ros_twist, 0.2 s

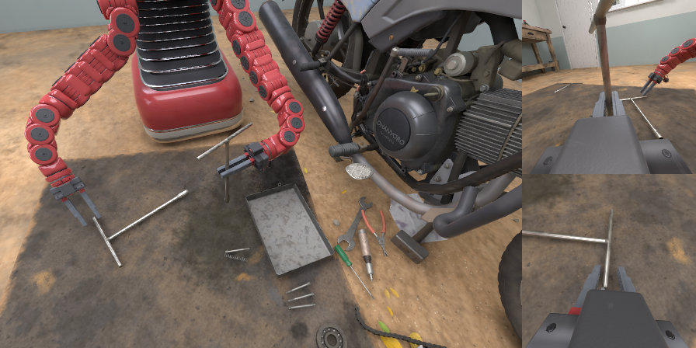R 564 -427 45, 61 24 -75, 37 -93 0, 32. L 666 5 231, 26 -97 -1, -97 -26 0, 10. Camera 1141 -82 794, -59 26 -77, 35 93 4

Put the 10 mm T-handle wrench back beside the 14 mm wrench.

right_twist: {linear: {x: 0.000, y: 0.000, z: 0.000}, angular: {x: 0.00, y: 0.00, z: 0.00}}
right_gripper: {position: 0.032}
left_twist: {linear: {x: 0.000, y: 0.000, z: 0.000}, angular: {x: 0.00, y: 0.00, z: 0.00}}
left_gripper: {position: 0.000}
